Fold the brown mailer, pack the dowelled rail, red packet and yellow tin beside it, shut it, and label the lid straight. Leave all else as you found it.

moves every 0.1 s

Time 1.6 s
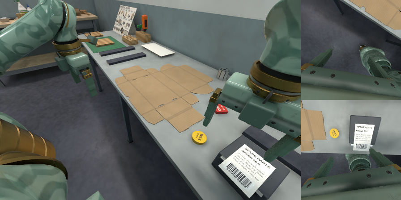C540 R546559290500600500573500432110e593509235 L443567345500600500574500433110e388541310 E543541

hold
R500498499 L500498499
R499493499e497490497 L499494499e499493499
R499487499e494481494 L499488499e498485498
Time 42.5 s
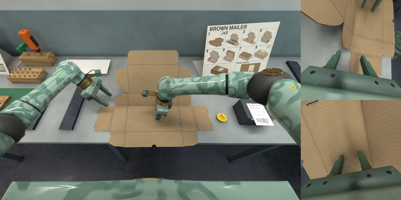C555 R511648333486599501503499600043e577562306 L450639347555583490494491401059e402582284 E500555

L521512501
L524507501500500501500
L522505500
L513499493501499501500
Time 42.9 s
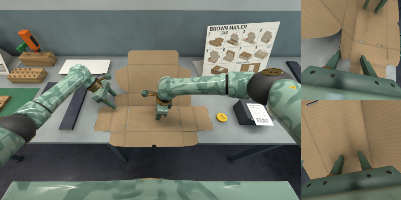C555 R511648333486599501503500600043e577562306 L459643347554584490494491401059e407584285 E500555

L504493484501499502500
L500489478502499505500
L505486475504498508500
L514486476505497510500
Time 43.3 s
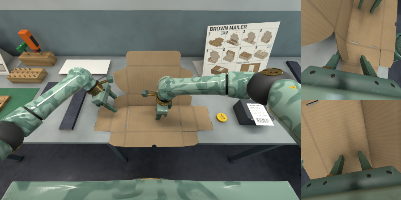C555 R511648333486599501503500600043e577562306 L461639339548588495498495400060e399584278 E500555

L523488479505497511500
L529495484504498511500
L533502489503499511500
L532508497502500511500
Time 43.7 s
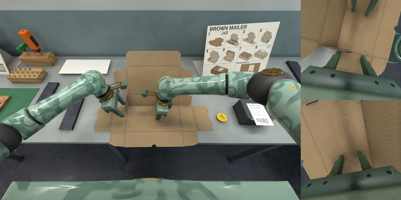C555 R511648333486599501503499600043e577562306 L472636331533594503502502400059e401585280 E500555

L530511504501500511500
L525514510500500511500
L519514513500500510500
L512513514501500507500
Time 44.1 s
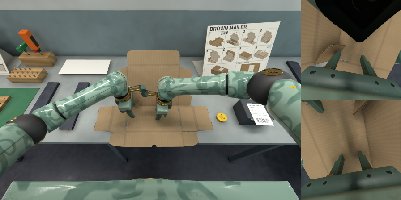C555 R511648333486599501503500600043e577562306 L482641334518598504501504400059e415586287 E500555

L506510513501500504500
L503506509
L501501504
L497495494500500498500
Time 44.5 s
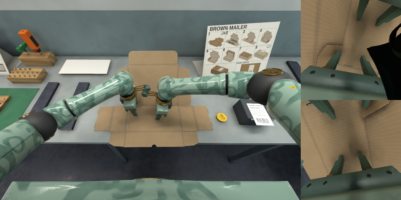C555 R511648333486599501503500600043e577562306 L484644338515599505501505400059e420586289 E500555

L491490487499500495500
L479485484499501490500
L469482486499501486500
L463485495498501485500
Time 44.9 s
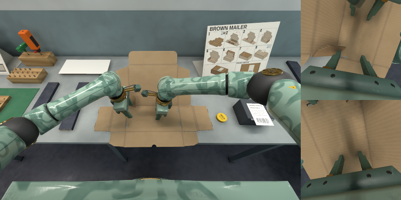C555 R511648333486599501503500600043e577562306 L476638332527596504501504400059e406585283 E500555

L463489502497501487500
L468491497498500492500
L475491485500500498500
L483494471502499504500
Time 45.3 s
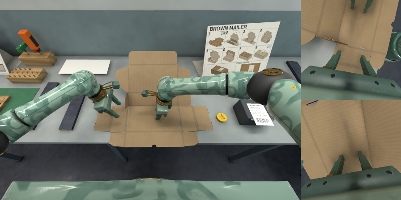C555 R511648333486599501503500600043e577562305 L463633329538592502501502400059e393582275 E500555

L490497462504498507500
L500501459506498510500e487502479
L509504460508499512505
L520506465509499513500
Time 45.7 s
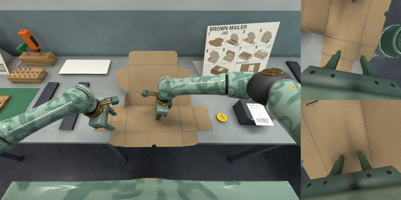C555 R511648333486599501503499600043e577562306 L462633312526596512503512401059e387582267 E500555

L529508469510498513508
L535509474510498513500
L535511476510499513500
L532515480509499511500
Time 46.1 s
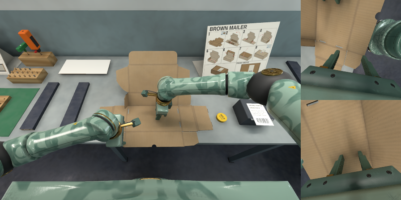C555 R511648333486599501503500600043e577562306 L475636300508596527502527404067e401593269 E500555

L526518484508499509500
L515513491
L505505497501500502503
L500501500
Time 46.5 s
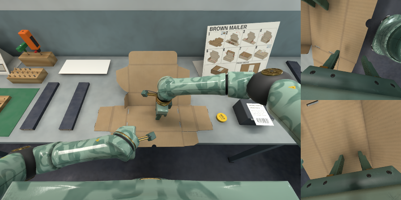C555 R511648333486599501503499600043e577562306 L482641296500594534500534406071e411600267 E500555

hold
L500501501500500500500
hold
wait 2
L500507502
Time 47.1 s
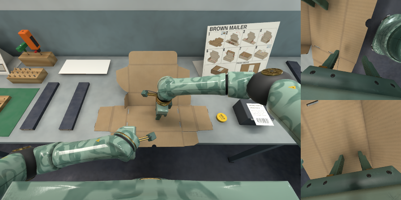C555 R511648333486599501503499600043e577562306 L483641296500594534500534406070e411600267 E500555

L500514503
L499517503
L499516504
L500510505
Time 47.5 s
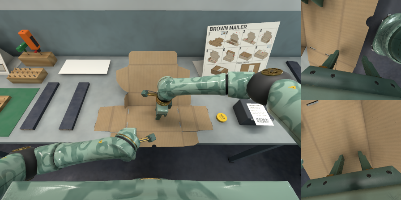C555 R511648333486599501503499600043e577562306 L482648297499594534500534406070e411600267 E500555

L500504506
L500500508
L500497510
L500492507
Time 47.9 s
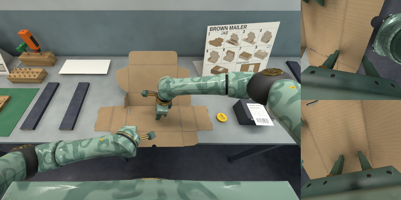C555 R511648333486599501503499600043e577562306 L483648299500594534500534406070e411599268 E500555

L500488504499500500500
L500484505
L500482507499500500500
L501480509499500500500
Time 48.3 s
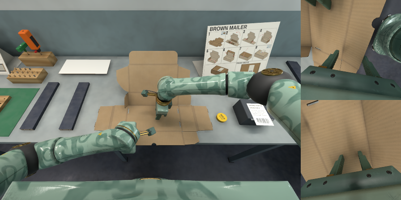C555 R511648334486599501503499600043e577562306 L482642301499595532500532405071e412598270 E500555

L501480512499500499500
L501480515499499499500
L501482518498499499500
L501486521496499500500
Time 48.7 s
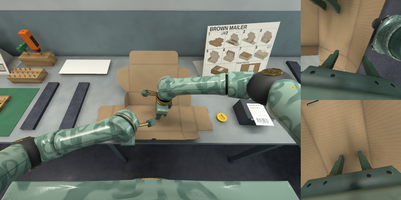C555 R511648334486599501503499600043e577562306 L482635305500596529500529404072e413596274 E500555

L501489524493499499500
L501492526492499499500
L500495526491499499500
R501509498 L500499525492500500500
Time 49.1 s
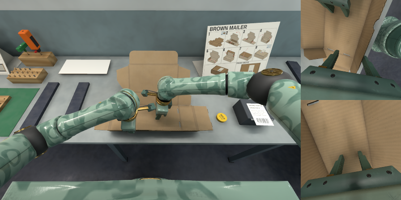C555 R511648334486599501503499600043e577562306 L483632314500599517500517401071e415592281 E500555

L500501524492500500500
L500505523493499500500
L499507523494499499500
L499510520495500500500
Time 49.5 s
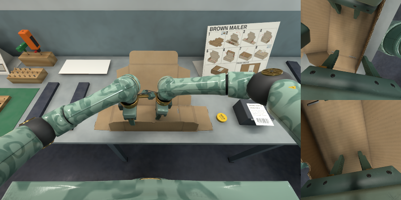C555 R511648334486599501503499600043e577562305 L483633323500600505500505400071e419589286 E500555

L499511518496500500500
L499511514497500500500
L499510511
L499507507
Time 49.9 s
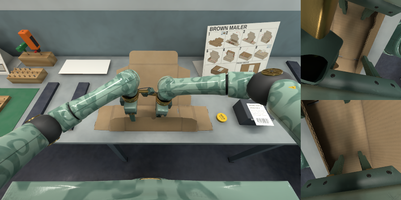C555 R511648334485599501503499600043e577562305 L483637328500600500500500400071e423589288 E500555

L499503503
L499496494502500501500
L499490487504500501500e492503494
L500487480507500500500
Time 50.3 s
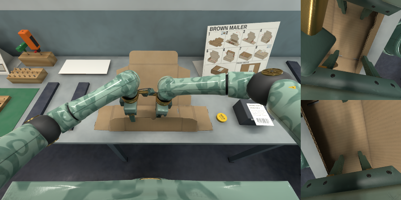C555 R511648333485599501503499600043e577562305 L482635326500600502500502400071e421589287 E500555

L500488476509500500500
L500492473511500501500
L500497471512500501500
L501503470512500501500
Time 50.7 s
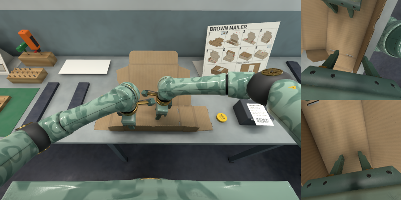C555 R511648334485599501503499600043e577562305 L482632315500598517500517402071e416592282 E500555

L497508471512500500500
L479511480508500498500
L460514489502500496489
L452518496497500491500
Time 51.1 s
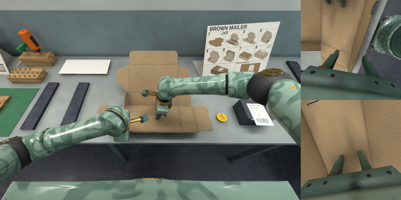C555 R510648334485599501503499600043e577562305 L474636307502596528501528404060e404593271 E500555

L456519499495500488500
L472512501497501491500
L490504502499501496500
hold
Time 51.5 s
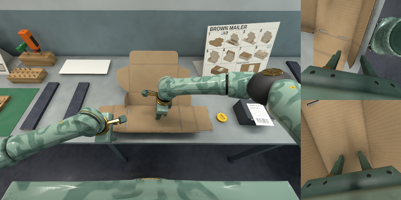C555 R511648334486599501503499600043e578562305 L462641306514596524503524403059e389587262 E500555

L500500501
hold
hold
hold
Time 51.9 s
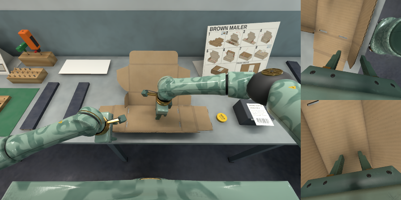C555 R511648334486599501503499600043e577562305 L462641307514596524504524403059e389586262 E500555

L495496515
L490492529499501500500
L493490533497501500500
L502490527496501499494
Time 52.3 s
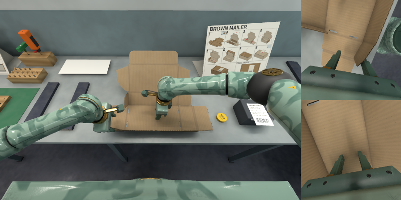C555 R511648333486599501503499600043e577562305 L460638317514597521502521402060e389584267 E500555

L513491520495501499500
L522492514495501500472
L529498509495501501500
L532504505495500501490
